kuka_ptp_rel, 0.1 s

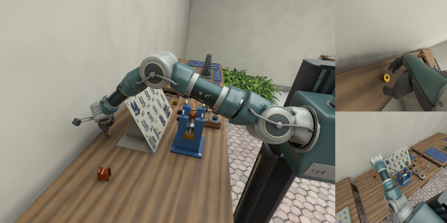R joints 29 112 -121 64 115 -39 92, -167 -772 797, -18 12 -98, -83 -55 8, 46, tips 15 16 124, 24 77 126, 7 77 125, -10 41 66, -22 39 59. Torso joints 604. Base. Camera 531 -389 1362, -86 -11 -49, -17 98 8

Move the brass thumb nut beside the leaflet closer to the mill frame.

PTP_REL {A1 0.61, A2 -0.73, A3 -1.24, A4 -0.51, A5 0.52, A6 0.54, A7 -0.03}
GRIP(46.6)
